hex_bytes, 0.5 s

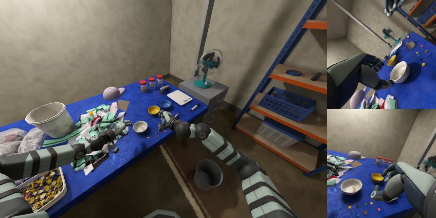R -27 465 426, -59 76 29, 0 -35 94, 18, tips 14 18 91, 14 61 92, 5 37 62, -8 34 55. L -218 554 429, 30 81 50, -42 58 -70, 45, tips 13 -10 104, 18 -68 105, 4 -68 105, -10 -68 102. Camera 1423, 0 66 75, 100 0 0

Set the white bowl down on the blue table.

800800800800800800C528008008008008008008008008008008008007C37E265080080080071A800800800800800800800800800800800800
